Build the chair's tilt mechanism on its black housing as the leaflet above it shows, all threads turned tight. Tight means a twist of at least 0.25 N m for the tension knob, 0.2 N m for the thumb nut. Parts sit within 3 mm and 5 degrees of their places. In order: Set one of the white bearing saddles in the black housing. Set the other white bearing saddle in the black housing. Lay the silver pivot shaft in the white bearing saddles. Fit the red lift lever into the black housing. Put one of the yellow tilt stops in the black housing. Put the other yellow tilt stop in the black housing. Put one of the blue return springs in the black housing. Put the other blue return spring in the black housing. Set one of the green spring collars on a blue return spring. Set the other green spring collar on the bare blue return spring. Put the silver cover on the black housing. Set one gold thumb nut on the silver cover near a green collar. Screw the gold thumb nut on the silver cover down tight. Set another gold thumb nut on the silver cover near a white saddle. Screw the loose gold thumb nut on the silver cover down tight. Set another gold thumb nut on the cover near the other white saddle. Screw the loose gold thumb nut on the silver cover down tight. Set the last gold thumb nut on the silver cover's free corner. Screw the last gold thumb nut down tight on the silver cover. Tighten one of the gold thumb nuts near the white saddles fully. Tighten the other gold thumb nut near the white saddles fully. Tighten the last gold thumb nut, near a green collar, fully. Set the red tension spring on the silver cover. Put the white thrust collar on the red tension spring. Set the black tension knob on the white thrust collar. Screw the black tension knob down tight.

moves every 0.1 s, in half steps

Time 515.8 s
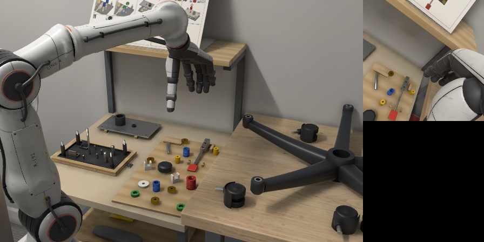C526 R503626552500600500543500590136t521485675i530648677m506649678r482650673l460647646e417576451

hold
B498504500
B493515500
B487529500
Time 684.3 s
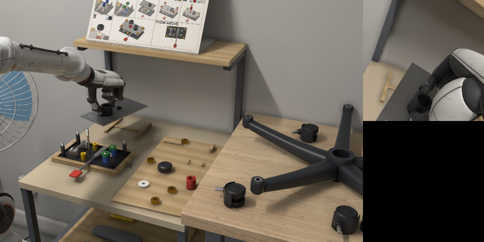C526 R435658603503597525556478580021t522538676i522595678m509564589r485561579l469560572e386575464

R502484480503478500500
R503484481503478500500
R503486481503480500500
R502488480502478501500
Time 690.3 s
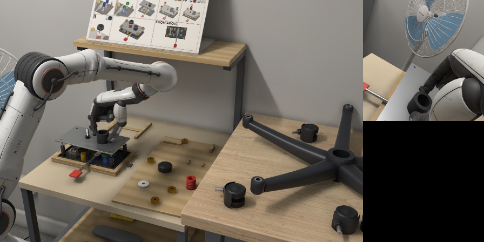C526 R437670574473596496409476534021t522538676i522595678m509564589r485561579l469560572e418590496

hold
hold
hold
hold
R498494499
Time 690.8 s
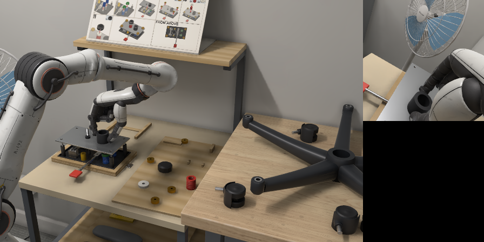C526 R436670574473596496409476534021t522538676i522595678m509564589r485561579l469560572e418590496

hold
R498494499
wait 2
R500492497502500501500
R503492497501498498500
R503494497
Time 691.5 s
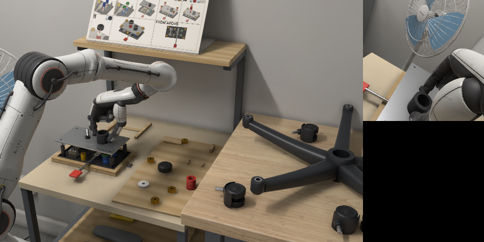C526 R437670574474596496409477534020t522538676i522595678m509564589r485561579l469560572e418590496

R501498498501500498500
R501502498
R500504497
R500504497
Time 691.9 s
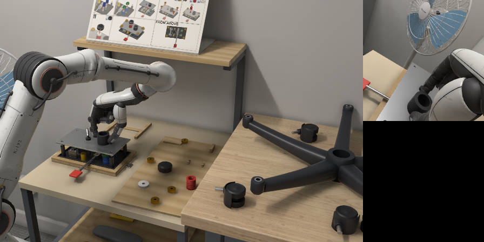C526 R437672574475597496408478534020t522538676i522595678m509564589r485561579l469560572e418590496

R500504497
R501504498
R501504498
R501500498
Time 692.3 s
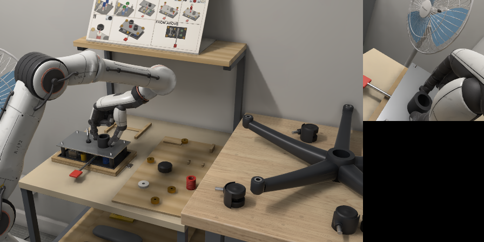C526 R437674574475597496408478534020t522538676i522595678m509564589r485561579l469560572e418591497

R500496497
hold
hold
hold
R501494498
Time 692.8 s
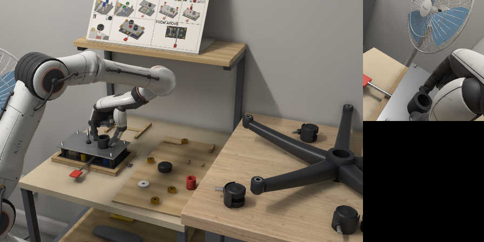C526 R437675574475597496408478534020t522538676i522595678m509564589r485561579l469560572e418590496

R501496498
hold
R500496497
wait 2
R500502497500500500500t501519495i503480495
Rt500502500i500498500
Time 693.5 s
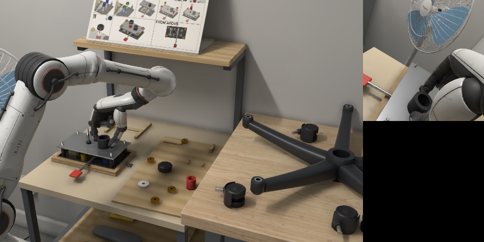C526 R437675574476597496408478534020t522538676i522596678m509564589r485561579l469560572e418591497

Rt500499500i500501500
Rt500498500i500501500
Rt500498500i500501500
Rt500497500i500501500
Rt500494500i500504499m500499505r500499502l500499502
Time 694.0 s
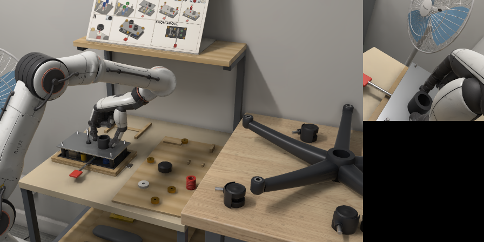C526 R437675574475597496408478534024t522536676i521599678m509564589r485561579l469560572e418591497

Rt500493500i500504499m500498510r500497509l501497508
Rt500492501m500498511r500498506l501498505
Rm500500508r501496506l501498507
Rt499493501i500499500m500500503r501497505l501499506
